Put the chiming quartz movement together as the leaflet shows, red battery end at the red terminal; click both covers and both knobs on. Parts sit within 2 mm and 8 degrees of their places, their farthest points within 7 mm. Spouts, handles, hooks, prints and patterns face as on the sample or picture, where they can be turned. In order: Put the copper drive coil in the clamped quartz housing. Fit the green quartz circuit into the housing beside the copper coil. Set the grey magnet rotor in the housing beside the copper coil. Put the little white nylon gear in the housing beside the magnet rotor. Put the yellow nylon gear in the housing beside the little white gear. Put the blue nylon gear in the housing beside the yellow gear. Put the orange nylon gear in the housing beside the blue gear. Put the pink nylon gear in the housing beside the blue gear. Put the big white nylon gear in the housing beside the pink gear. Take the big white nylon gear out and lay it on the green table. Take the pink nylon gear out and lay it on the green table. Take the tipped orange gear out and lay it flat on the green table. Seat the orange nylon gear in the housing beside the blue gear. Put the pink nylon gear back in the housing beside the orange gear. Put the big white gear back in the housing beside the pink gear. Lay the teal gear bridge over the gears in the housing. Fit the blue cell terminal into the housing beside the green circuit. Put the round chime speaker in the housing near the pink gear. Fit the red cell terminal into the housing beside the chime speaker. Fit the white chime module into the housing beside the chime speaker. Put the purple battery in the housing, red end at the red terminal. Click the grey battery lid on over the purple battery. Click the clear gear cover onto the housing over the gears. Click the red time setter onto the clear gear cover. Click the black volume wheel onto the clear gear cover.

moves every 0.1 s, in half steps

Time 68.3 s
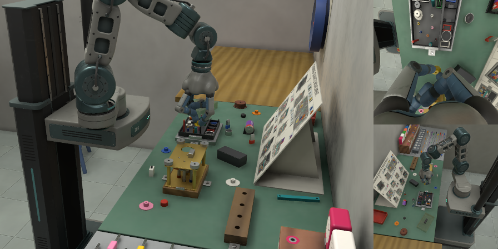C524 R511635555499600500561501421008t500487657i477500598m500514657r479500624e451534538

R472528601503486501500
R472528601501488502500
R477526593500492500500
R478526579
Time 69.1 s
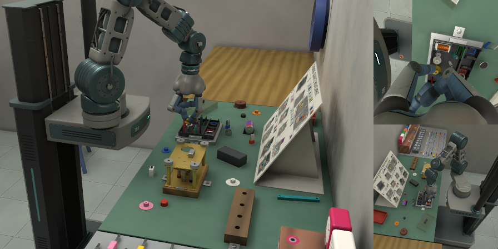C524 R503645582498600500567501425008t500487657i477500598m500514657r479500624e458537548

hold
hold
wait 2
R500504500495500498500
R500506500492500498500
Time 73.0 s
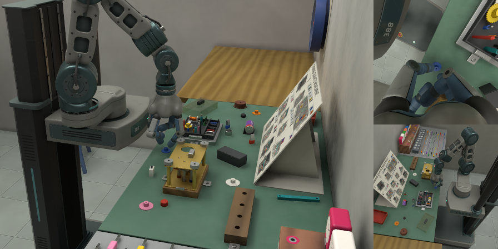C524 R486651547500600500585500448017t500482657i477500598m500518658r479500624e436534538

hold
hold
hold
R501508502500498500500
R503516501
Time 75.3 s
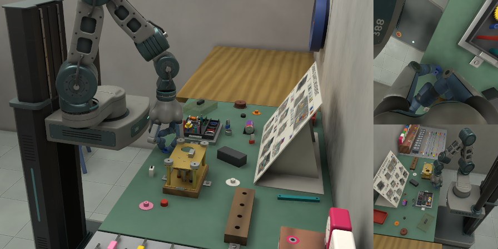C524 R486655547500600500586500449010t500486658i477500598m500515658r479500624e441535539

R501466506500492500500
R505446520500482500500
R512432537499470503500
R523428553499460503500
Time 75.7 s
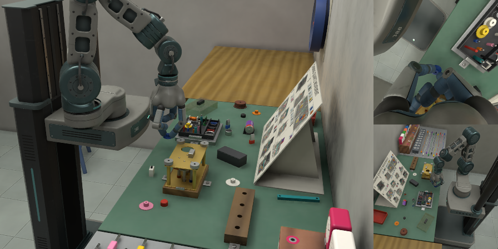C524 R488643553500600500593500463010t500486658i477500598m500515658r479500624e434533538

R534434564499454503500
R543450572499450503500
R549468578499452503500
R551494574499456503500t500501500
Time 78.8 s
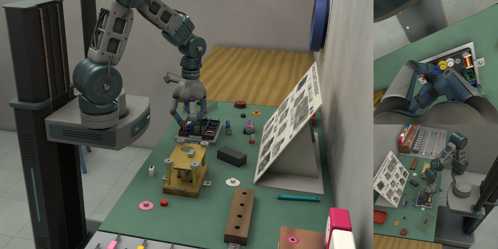C524 R503648577497600497599503516019t500480657i477500598m500518657r479500624e458537548

Rt500499500m500502500
Rt500504501m500499500
Rt500505501m500498500
Rt500504500
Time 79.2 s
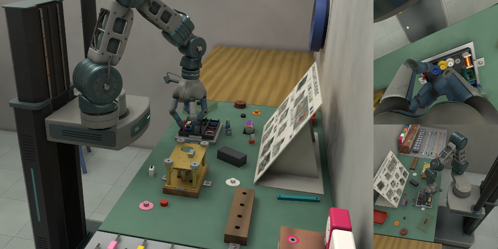C524 R503648577497600497599503516020t500480658i477500598m500519657r479500624e458537548

Rt500504499
Rt500502500
Rt500501500
Rt500499500
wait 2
R504490503
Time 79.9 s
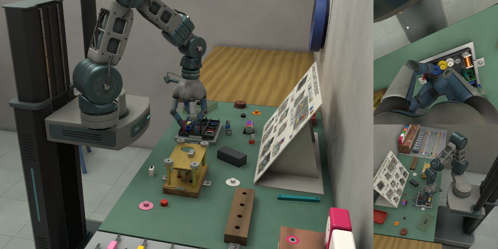C524 R503648577498600497599503516017t500482657i477500598m500518657r479500624e458537548

R510480506
R528474517500498500500
R549474530500496500500
R570476543500494500500
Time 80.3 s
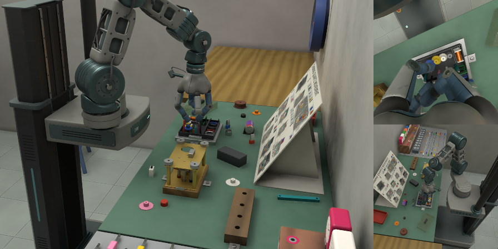C524 R509643580498600497598503517017t500482657i477500598m500518657r479500624e461537549

R582478552502494499500
R586484559502492499500
R586492564502490499500
R582504568501490497500
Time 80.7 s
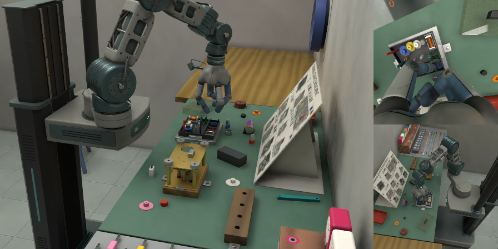C524 R527640592498600498597503523017t500482657i477500598m500518657r479500624e476542556

R577516571501490497500
R576522574501490497500
R576522574501490497500e569544557
R576520574503490496500e566550557
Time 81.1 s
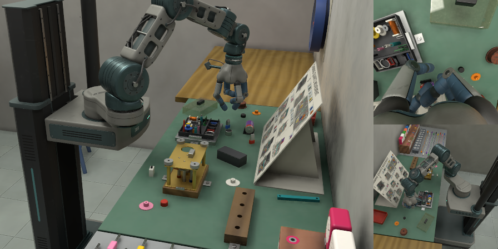C524 R543644607498600498595502530017t500482657i477500598m500518657r479500624e491550568

R577520571503490496500
R579520570503490498500
R577518567502492499500
R568516560501494497500
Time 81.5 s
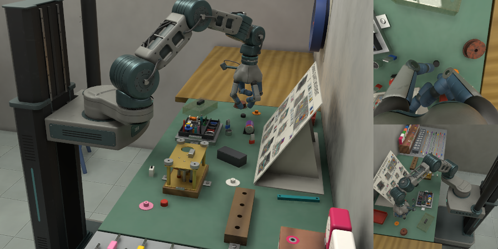C524 R559647622499600499593502537017t500482657i477500598m500518657r479500624e506560580

R556514551501496497500
R538514536501496497500
R526514522
R512508509
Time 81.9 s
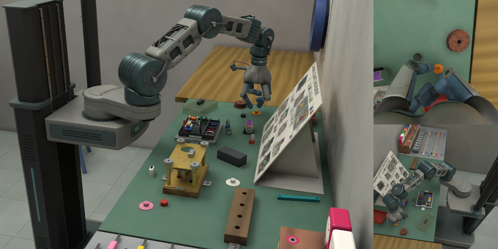C524 R568651630499600499592501539017t500482657i477500598m500518657r479500624e514566588

hold
R500502500502500499500
hold
hold
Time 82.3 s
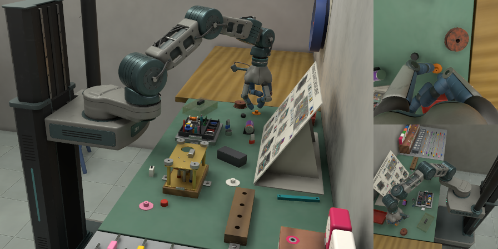C524 R569651631500600500592500539017t500482657i477500598m500518657r479500624e514566588

hold
R504506500
R507514501
R507520501
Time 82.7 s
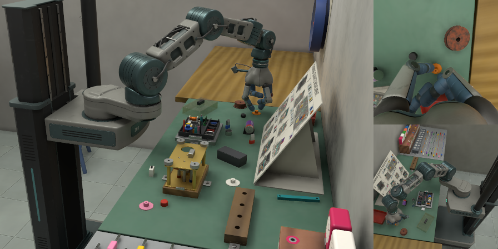C524 R570653631500600500592500539017t500482657i477500598m500518657r479500624e515567588

R502518499
R501512497
hold
R500502500
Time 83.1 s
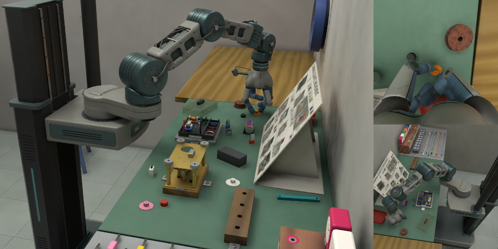C524 R570655631500600500592500539017t500482657i477500598m500518657r479500624e515568589

hold
hold
Rt500504500m500495500
hold
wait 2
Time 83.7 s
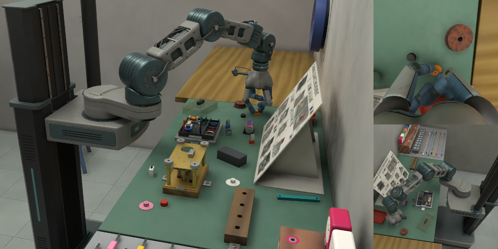C524 R570655631500600500592500539011t500485658i477500598m500515658r479500624e515568589

Rt500502500m500497500
Rt500503500m500496500
Rt500504499m500495499
Rm500494498
Rt500504497m500493497
Rt500505496m500493495
hold
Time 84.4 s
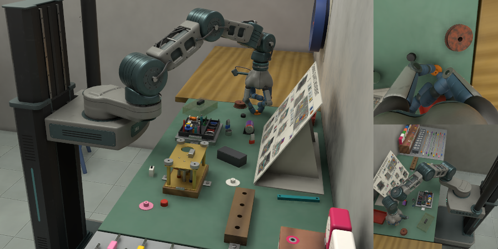C524 R570655631500600500592500539010t500486658i477500598m500515659r479500624e515568589

hold
R499490498500498500500
R492480493
R478474481499494498500
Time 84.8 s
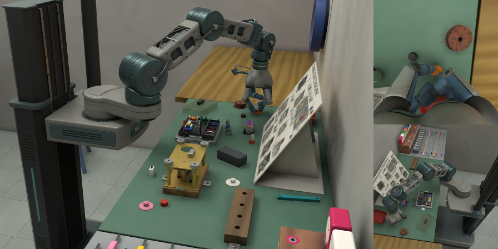C524 R569654630500600500592500540011t500486657i477500598m500516658r479500624e514567588

R462474464499490498500
R444474449499486498500
R433476439497482499500e437460446
R429476435497480499500
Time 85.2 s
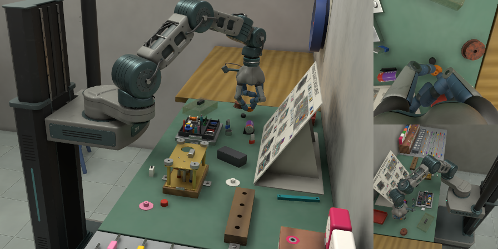C524 R559648621502600499587499549011t500486657i477500598m500516658r479500624e504559579

R429478435499478498500
R430478436499476498500
R431478438497476499500
R431480438496474497500
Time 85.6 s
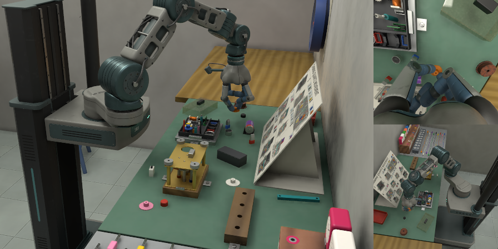C524 R544644607504600499578497563011t500486657i477500598m500516658r479500624e489549568

R431484438498474497500
R431484438499476498500
R432486437499476498500
R431492435499476498500
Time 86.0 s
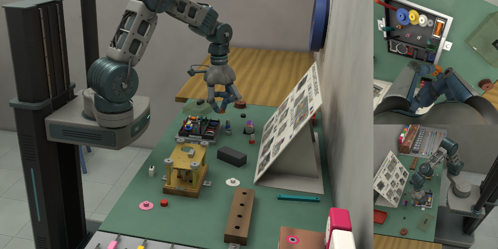C524 R530641594508600499565496576011t500486657i477500598m500516658r479500624e474541557

R429496435499478498500
R429500435499480498500
R431504435499480498500
R441508444498484501500
